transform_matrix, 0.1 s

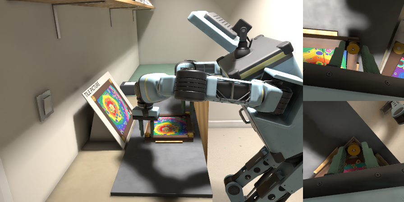R 359 -118 55, 0 0 -100, -85 53 0, 35. L 549 133 55, 0 0 -100, 99 -13 0, 35. Base. Camera 410 1130 558, 11 -94 -33, -99 -9 -5
right matrix: -0.528 -0.850 0.001 0.359 -0.850 0.528 -0.005 -0.118 0.003 -0.004 -1.000 0.055; gripper: 0.035
left matrix: 0.129 0.992 0.001 0.549 0.992 -0.129 0.000 0.133 0.000 0.001 -1.000 0.055; gripper: 0.035
base: 0.000 0.000 0.000

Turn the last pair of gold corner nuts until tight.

right gripper: 0.012
left gripper: 0.012
